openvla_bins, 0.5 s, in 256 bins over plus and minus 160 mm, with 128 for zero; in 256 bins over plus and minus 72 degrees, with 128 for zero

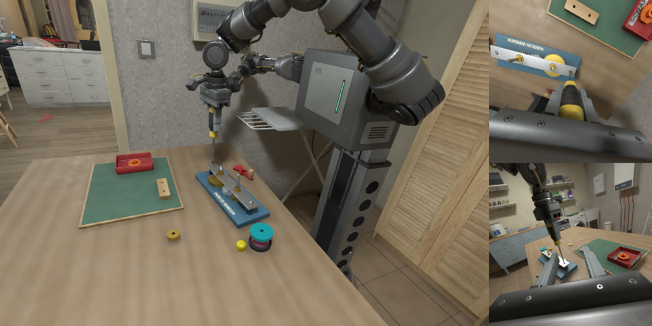R -133 -237 945, -15 50 -86, -99 -14 9, 45. L -98 -119 769, -9 88 47, -57 -43 70, 29. Base. Camera 462, 8 -88 -47

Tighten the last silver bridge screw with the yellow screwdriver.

128 128 128 128 128 128 105 128 126 126 135 50 86 1 128 128 128
